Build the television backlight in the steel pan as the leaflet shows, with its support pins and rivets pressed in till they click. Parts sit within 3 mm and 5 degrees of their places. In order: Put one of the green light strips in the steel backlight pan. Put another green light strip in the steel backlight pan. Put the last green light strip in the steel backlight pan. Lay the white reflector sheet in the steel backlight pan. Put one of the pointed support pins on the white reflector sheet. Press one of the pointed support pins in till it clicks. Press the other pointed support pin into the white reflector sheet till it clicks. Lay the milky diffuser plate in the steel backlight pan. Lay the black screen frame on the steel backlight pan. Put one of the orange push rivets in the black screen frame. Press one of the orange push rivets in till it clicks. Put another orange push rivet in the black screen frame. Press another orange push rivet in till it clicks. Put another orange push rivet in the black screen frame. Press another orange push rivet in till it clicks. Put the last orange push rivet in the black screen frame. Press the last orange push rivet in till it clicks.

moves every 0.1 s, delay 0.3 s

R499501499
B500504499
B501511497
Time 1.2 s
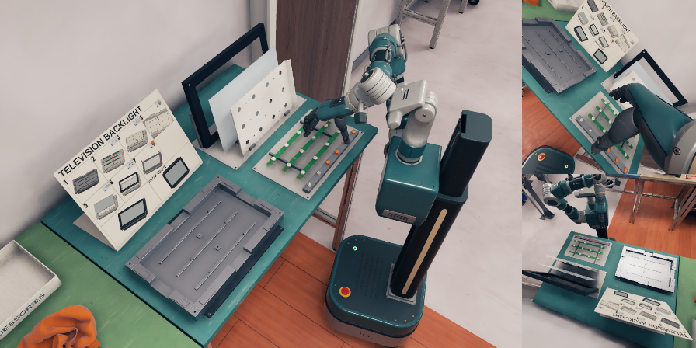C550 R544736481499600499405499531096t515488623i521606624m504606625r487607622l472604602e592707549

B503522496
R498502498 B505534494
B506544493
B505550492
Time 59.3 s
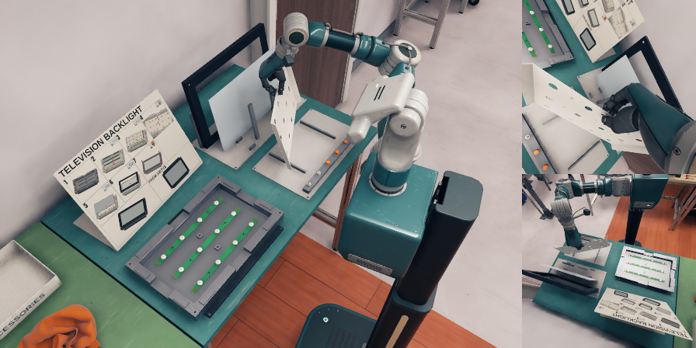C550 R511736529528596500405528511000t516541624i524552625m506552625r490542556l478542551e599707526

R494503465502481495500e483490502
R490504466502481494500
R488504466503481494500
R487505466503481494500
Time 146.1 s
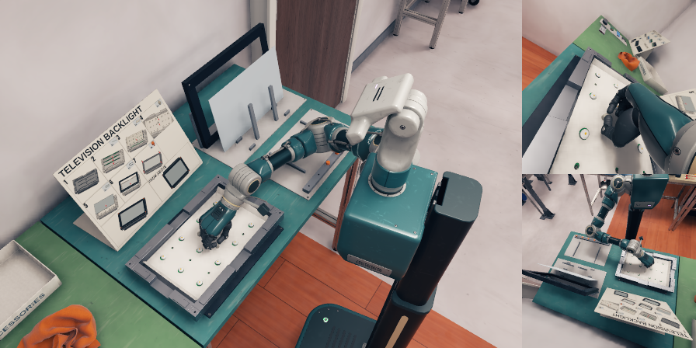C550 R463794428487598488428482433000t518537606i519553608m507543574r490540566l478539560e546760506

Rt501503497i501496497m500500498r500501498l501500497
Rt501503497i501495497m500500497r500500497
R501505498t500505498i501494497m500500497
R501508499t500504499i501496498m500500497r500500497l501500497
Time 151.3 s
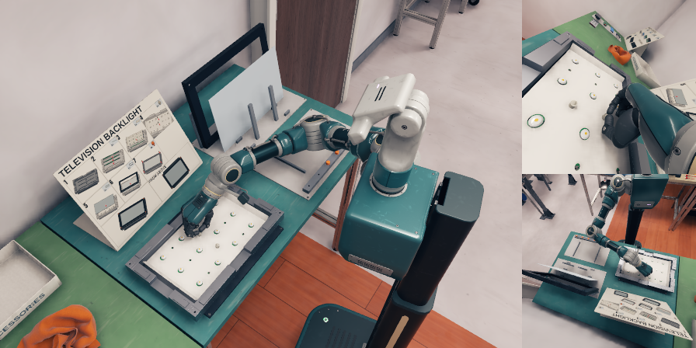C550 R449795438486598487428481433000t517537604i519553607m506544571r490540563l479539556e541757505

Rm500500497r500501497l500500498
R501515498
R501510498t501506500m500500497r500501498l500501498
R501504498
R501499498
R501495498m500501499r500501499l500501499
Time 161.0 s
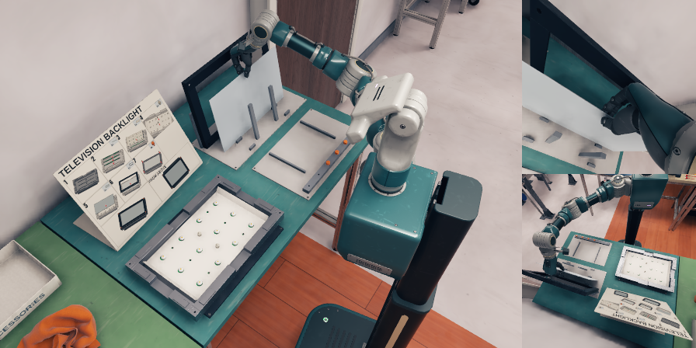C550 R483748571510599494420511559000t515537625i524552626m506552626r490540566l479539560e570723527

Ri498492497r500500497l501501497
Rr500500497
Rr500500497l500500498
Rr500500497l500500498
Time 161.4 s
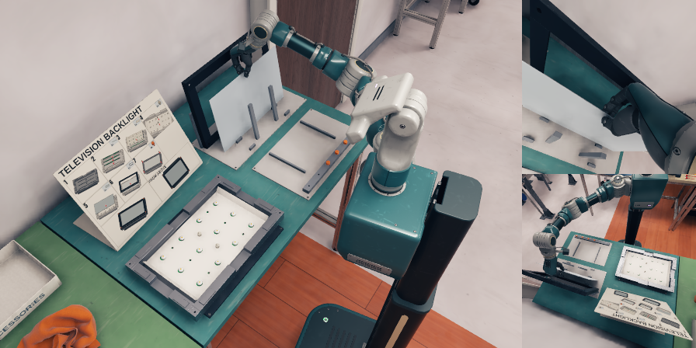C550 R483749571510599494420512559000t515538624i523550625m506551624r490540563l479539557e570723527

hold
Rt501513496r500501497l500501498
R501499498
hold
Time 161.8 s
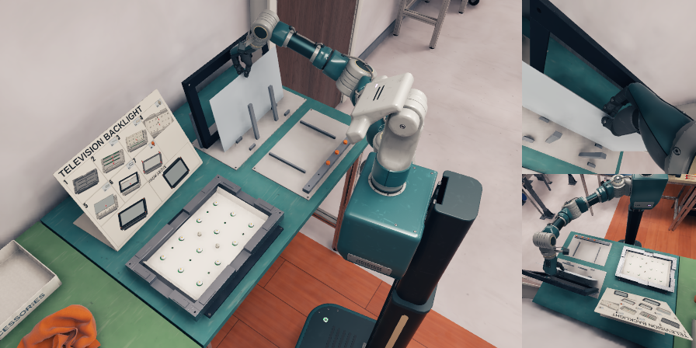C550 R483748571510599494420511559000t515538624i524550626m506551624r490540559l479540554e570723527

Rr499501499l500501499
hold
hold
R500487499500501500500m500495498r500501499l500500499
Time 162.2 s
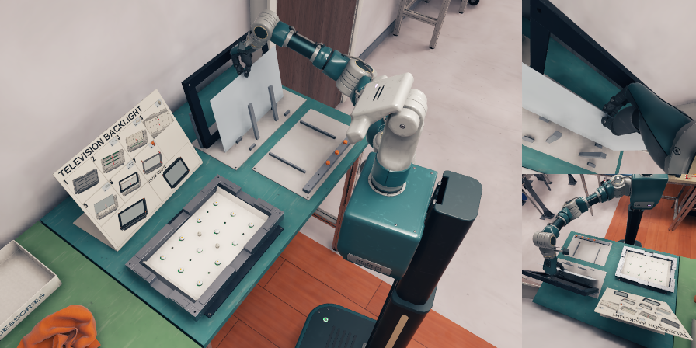C550 R483748571510599494420512559000t515538624i524550626m506551624r490541557l479541552e570723527

R498473500
R496458500500502500500
R496451501501503499500
R496446502501503499500
R496446501e474465493
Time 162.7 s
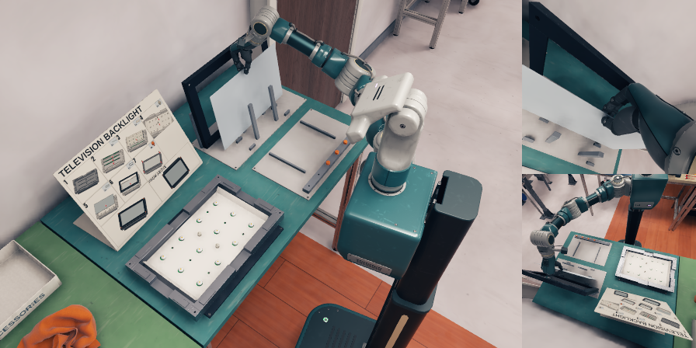C550 R483744572510599493421512560000t515538624i524550626m506551625r490542556l478542551e568721527

R499448495
R503453488500496499500
R510470476500489497500
R516486466499483496500
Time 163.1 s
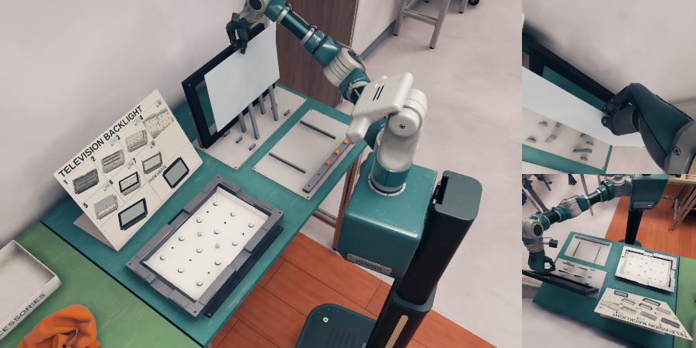C550 R481723573510599493423512563000t515538624i524550625m506551625r490542556l478542551e559711525

R520497460499481496500
R521498459499480496500t502514495r500501500
R520498459499479496500
R519498458498479496500
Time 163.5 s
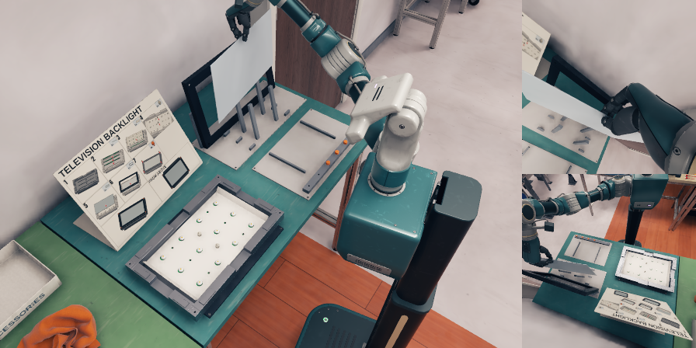C550 R484710565514599495416515552000t515538624i524550625m506551625r490542556l478542551e559705525

R519499458498480496500e515499503
R519499459498480495500e516494502
R519498459498480495500e518492501
R516500458498479495500e514493500
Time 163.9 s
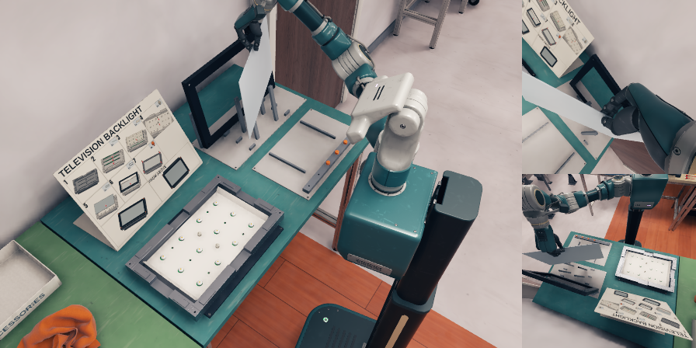C550 R492709549520598499406520527000t515538624i524550625m506551625r490543556l478542551e566709527

R510502458499480495500e507492500
R503505459501480495500e500493499
R497507459502480494500e496492499
R495509459502480494500e491492498
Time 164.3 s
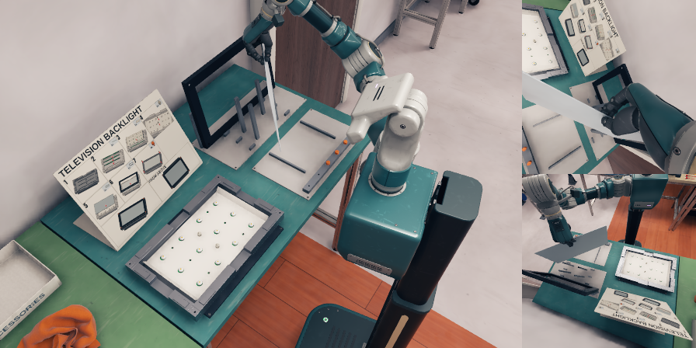C550 R500708533526596504403526499000t515538624i524550625m506551625r490543556l478542551e573706528

R494509459502480494500e489493498
R494510460502481494500e487492497
R494509460503481495500e485492497
R495509460503481495500e484491496
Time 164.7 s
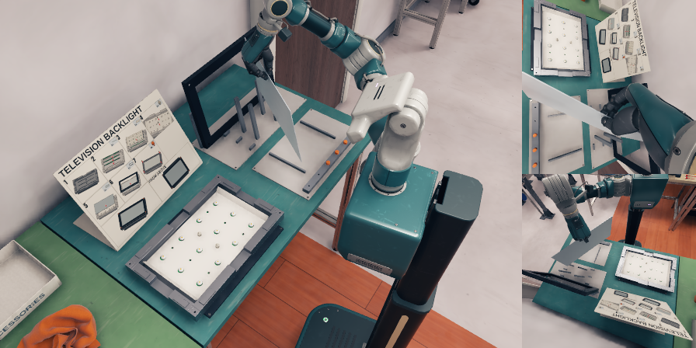C550 R500711516531594516411535470000t515538624i524550625m506551625r490543556l478542551e571703527

R495509460503480494500e483489495
R494509460503480494500e479487493
R493509461503480495500e479486492
R493510462504481496500e478487491
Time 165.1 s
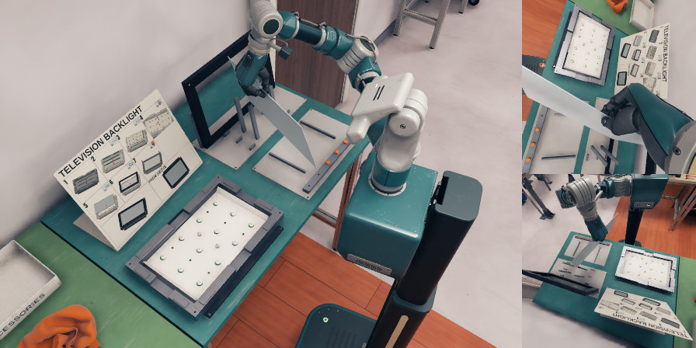C550 R498715500532590529425543449000t515538624i524550625m506551625r490543556l478542551e564699525

R492509464506481497500e475490490
R491510464507481497500e472493489
R489510465507481497500e474485486
R489511466507482498500e475484484
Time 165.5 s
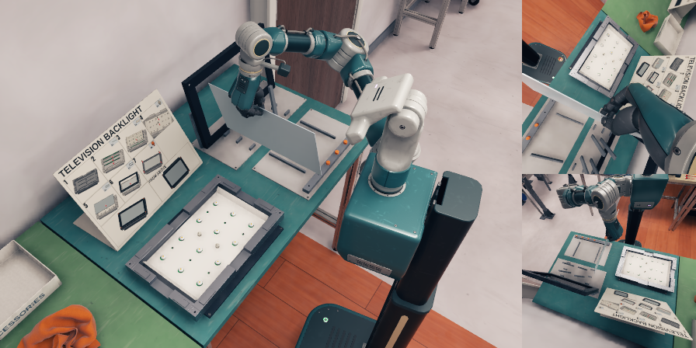C550 R495718487529587541443550435000t515538624i524550625m506551625r490543556l478542551e557695522

R490510466507482498500e474488484
R491511466507481498500e471493482
R490510467508481498500
R490510467508481499500
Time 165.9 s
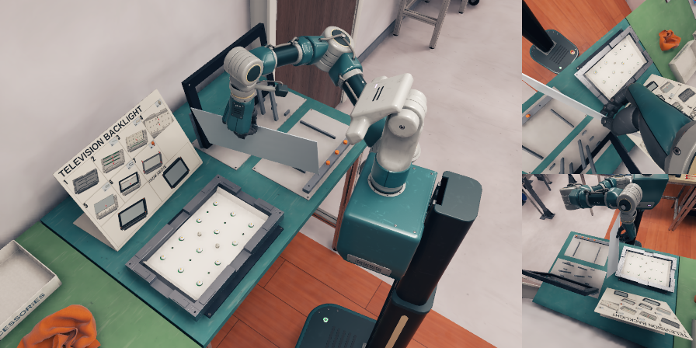C550 R490722474519581556463559428000t515538624i524550625m506551625r490543556l478542551e546690517

R490510467507481499500e476486477
R490511468507481498500e478483475
R488511471507481499500e478489476
R487512474507480500500e478498479
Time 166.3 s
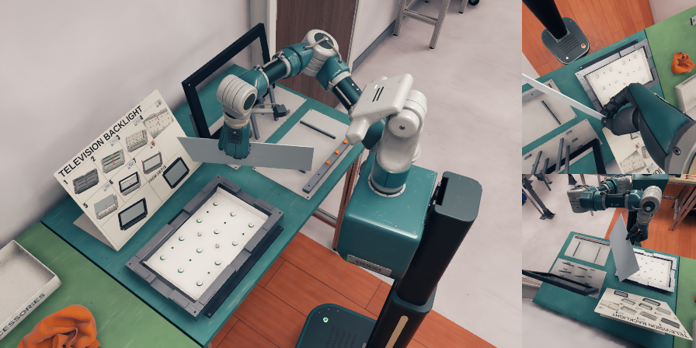C550 R486725462504574568484567428000t515538624i524550625m506551625r490543556l478542551e534687508

R484513479506480502500e482502483
R483514482505480503500e485503486
R483514483505481503500
R483514483505481503500
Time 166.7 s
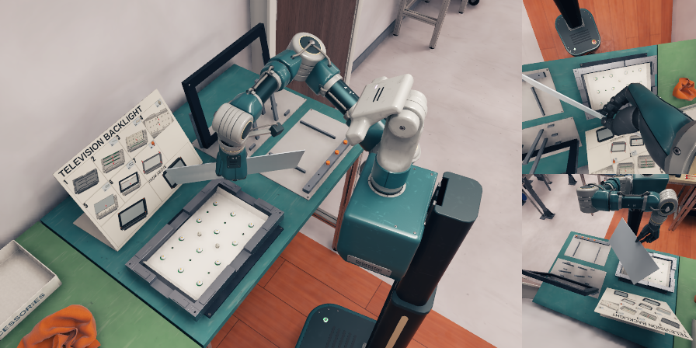C550 R480730450486567573505574433000t515538624i524550625m506551625r490543556l478542551e525683499

R482514483505480503500
R482514484504480503500
R482514485504480503500t503515494i498494497
R482515485505480503500
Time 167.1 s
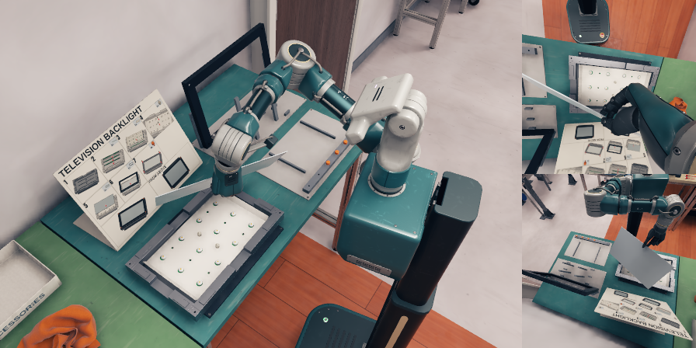C550 R472735443463560571519579442000t515537624i524550625m506551625r490543556l478542551e519685493

R483517485505481503500e490513492
R485522485504482503500
R491528489503488502500
R498532492502494501500
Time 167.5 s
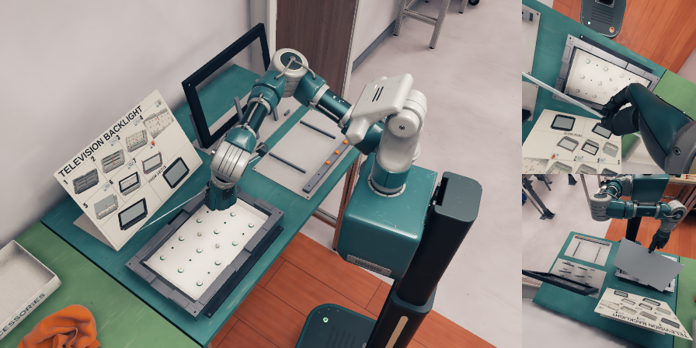C550 R462741436440554559532584456000t516538624i524550625m506551625r490543556l478542551e513690488

R506533492
R511531491499500500500
R514531491499500499500
R515529489499500499500
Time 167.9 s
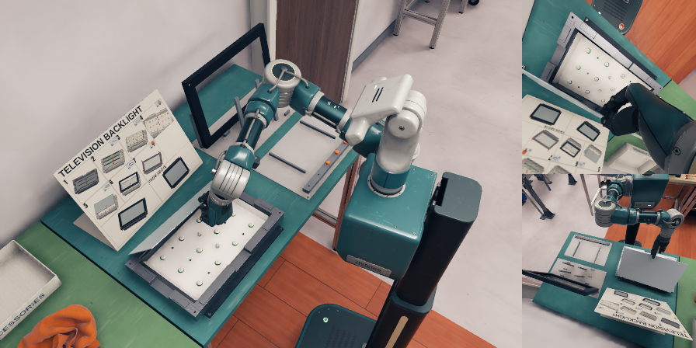C550 R459751432431551552536586464000t516538624i524550625m506551625r490543556l478542551e511696487

R516527487499500499500
R516525486499500499500
R516524487499500499500
R515524488499500499500
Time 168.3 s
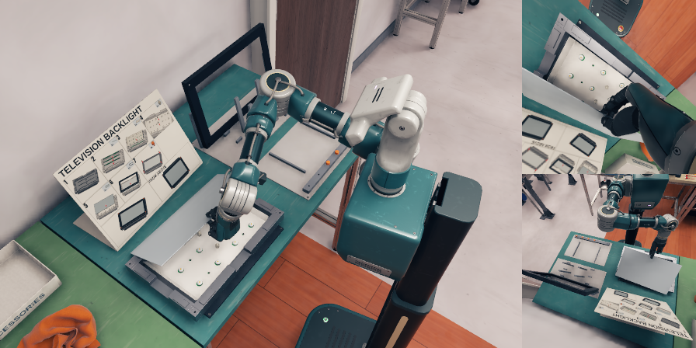C550 R464763429431552551537585463000t515538624i524550625m506551625r490543556l478542551e508702485

R513522489499500498500
R511519491
R507512494
hold
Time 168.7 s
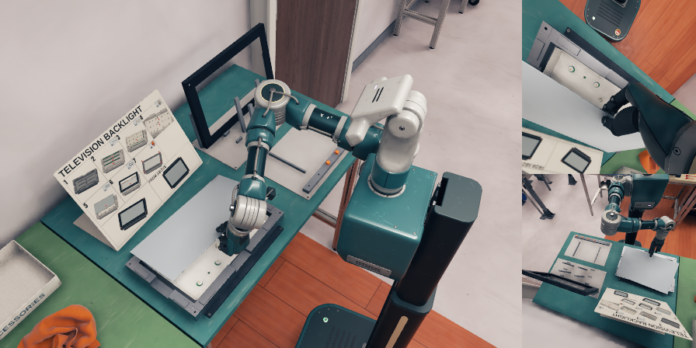C550 R470773424432553550538584462000t515539623i524550625m506552625r490543556l478542551e506708482

hold
Rm499493496
hold
hold
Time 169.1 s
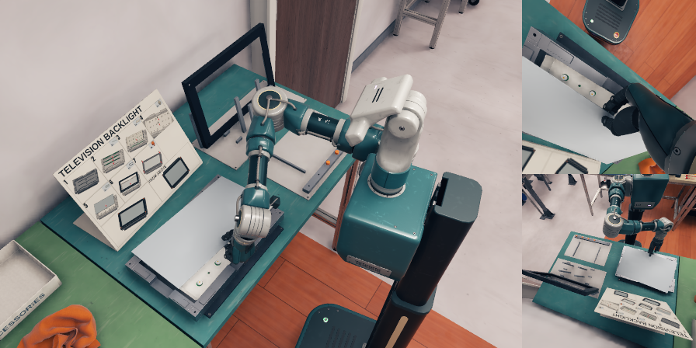C550 R473778422433555550539584462000t515539623i525551625m506552626r490543556l478542551e505711481

hold
hold
R500502500
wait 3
R506501496500498500500
R511502493500496500500e499494497
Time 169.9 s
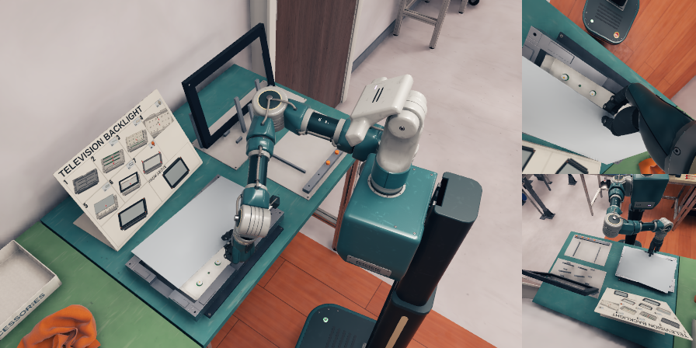C550 R472779422433555550539584462000t515539623i525551625m506552625r490543556l478542551e505711481

R514502491500495500500e499497498
R514502491500495500500e499497498
R514502491500496500500e499501499
R512502492500496500500e499500498
Re500499500
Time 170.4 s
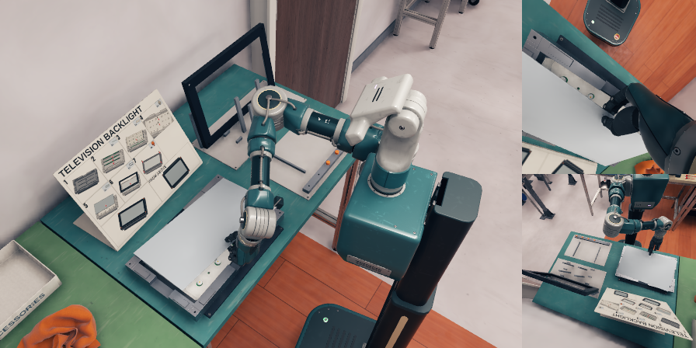C550 R475779420431554547541584464000t516539623i525551625m506552625r490543556l478542551e504711480

hold
R498501501
R496501503
R494502504t502512496i497492497m500492495
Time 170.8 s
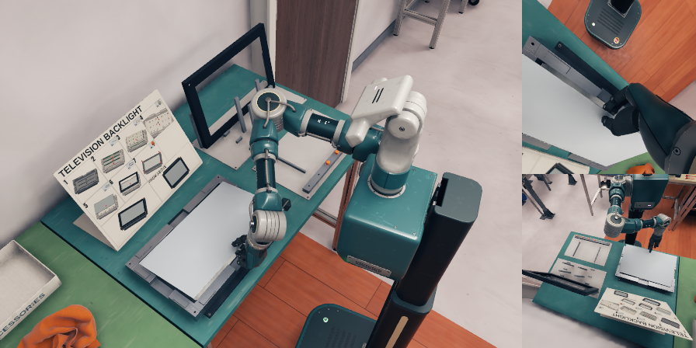C550 R480780417428555543543584466000t515539623i525551625m506552625r490543556l478542551e504711479

R494503504
R494503504
R495502504
hold
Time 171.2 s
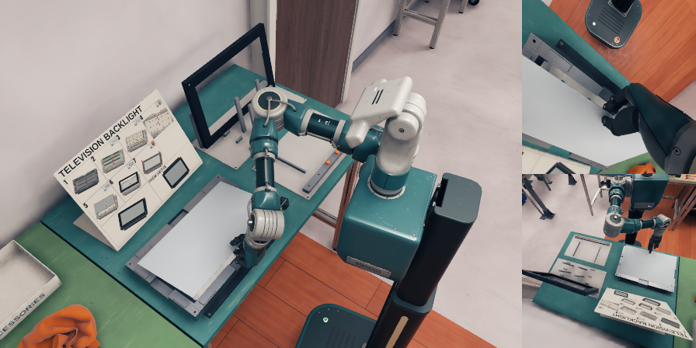C550 R478780419428555543543584465000t515539623i524551625m507552625r490543556l478542551e505711480

R496501502
hold
hold
R498507500
